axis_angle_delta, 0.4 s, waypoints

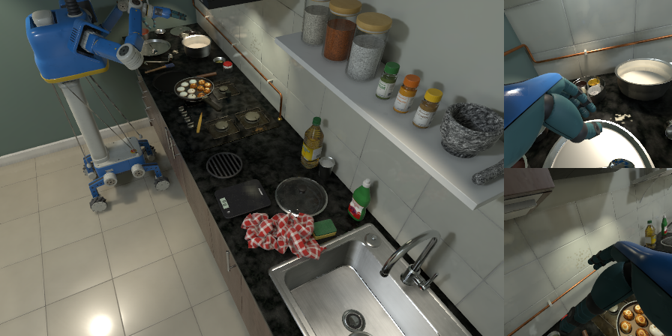R 556 -243 1344, 77 40 -49, 50 -86 10, 96, tips 15 -12 123, 21 106 124, 4 106 125. L 508 309 1081, 24 -45 -86, -94 -32 -9, 20, tips 15 -29 124, 21 -64 125, 4 -65 125. Base. Camera 75 -2161 2105, 31 63 -71, 90 -44 1

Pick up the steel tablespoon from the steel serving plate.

right position: 0.0 0.0 0.0
left position: -2.6 3.7 -10.0; rotation: 0.50 0.33 -0.80 22.4; gripper: 2.1; thumb: 0.0 0.0 0.1; index: 0.0 -0.1 0.0; middle: 0.0 0.0 0.0
